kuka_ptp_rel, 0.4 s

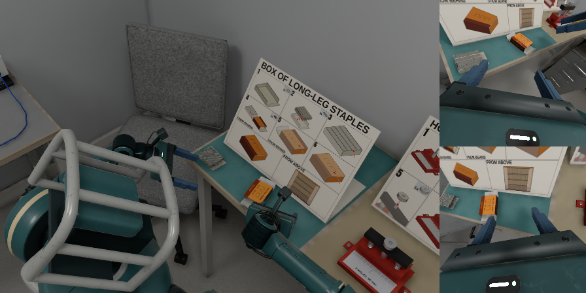R joints 80 51 -81 135 -141 79 73, 470 -132 94, 75 16 -64, 21 -98 0, 77. L joints 18 45 -14 128 -110 61 -10, 454 140 76, 53 -70 -48, -79 -61 2, 99. Torso joints 259. Base. Camera -170 -417 1076, 55 41 -73, 60 -80 0

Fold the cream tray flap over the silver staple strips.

L: PTP_REL {A1 2.65, A2 -3.51, A3 -3.49, A4 0.18, A5 -19.38, A6 5.88, A7 16.27}
